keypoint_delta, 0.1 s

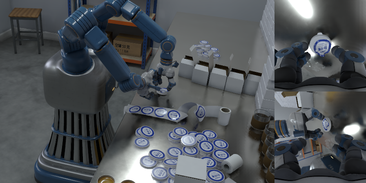R 114 713 1342, 49 41 76, -24 91 -34, 62, tips 0 -43 112, 15 41 114, -15 41 114. L 184 759 1439, 0 100 0, 69 0 -72, 51, tips 0 37 116, 15 -36 117, -15 -36 117. Camera 803, 3 49 87, 100 -6 0

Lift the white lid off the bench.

R500500500499504499501496502t500500500i500500500m500501500 L499500500508501509492501492t500500500i500500500m500500500
